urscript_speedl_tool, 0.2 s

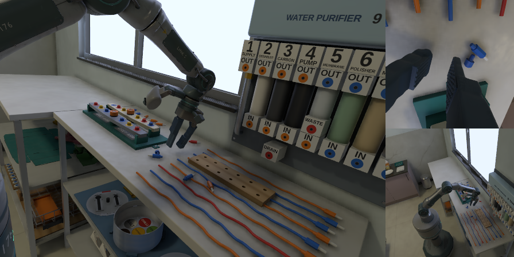R -31 316 720, -28 95 -10, -86 -30 -42, 26. Base. Camera 1197, 5 33 94, 99 -15 0

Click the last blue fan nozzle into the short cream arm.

speedl(in_tool([-0.027, 0.151, 0.043, 0.02, -0.58, 0.18]), a=5)
rq_move(182)
set_base([0.000, 0.000, 0.00])
